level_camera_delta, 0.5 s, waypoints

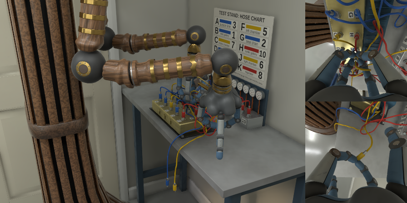R 218 516 1007, 5 94 34, 99 0 -13, 0, tips 0 -9 162, 116 0 177, 0 9 161, -128 0 172. L 151 528 1304, -8 100 -5, 38 7 92, 7, tips 0 13 178, 13 -2 177, -2 -14 179, -14 0 179. Camera 1485, -1 38 93, 100 3 0

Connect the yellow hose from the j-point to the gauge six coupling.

R500500500t500507494i500500500m500487489r499500500 L509506503500500500493t500470478i461501468m501542466r543500465
